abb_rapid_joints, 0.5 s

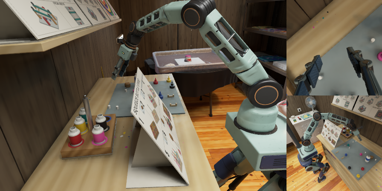R joints 12 36 -40 78 42 49 -34, 608 -388 1026, 48 -20 -86, -45 -89 -5, 60. Torso joints 277. Base. Camera 432 651 1342, 4 -92 -40, -100 -1 -7
MoveAbsJ [11.7,35.7,-39.7,77.7,42.5,48.7,-34.0], vmax, fine, tool0;
g_MoveTo 60.4;
Set_torso [276.9];
Set_base [0.0,0.0,0.0];

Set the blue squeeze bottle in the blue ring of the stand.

MoveAbsJ [22.5,43.5,-42.5,68.6,44.6,52.8,-32.0], vmax, fine, tool0;
Set_base [-0.1,0.1,0.0];
